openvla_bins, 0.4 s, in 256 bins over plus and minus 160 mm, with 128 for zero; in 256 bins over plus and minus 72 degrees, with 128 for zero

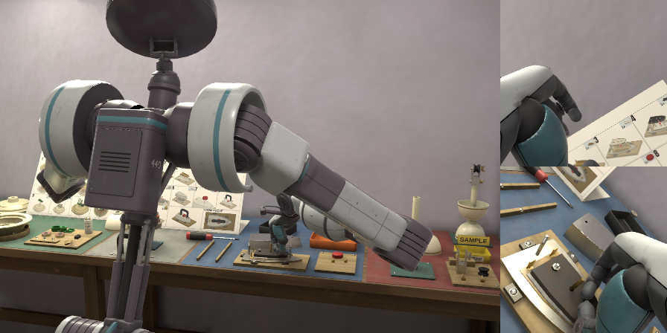R 98 294 1792, 2 98 18, -18 -18 97, 0, tips 24 45 133, 27 71 136, 9 54 90. L -215 -76 2068, 8 84 53, -24 53 -81, 39, tips 22 -17 145, 22 -99 147, 9 -54 92. Base. Camera 677, 0 -98 -20

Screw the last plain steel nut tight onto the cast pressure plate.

127 128 129 128 89 120 0 130 138 123 130 119 122 128 128 124 128 128 128 128 128 128 84 128 128 128 128 128 128 128 128 128 128 128 128
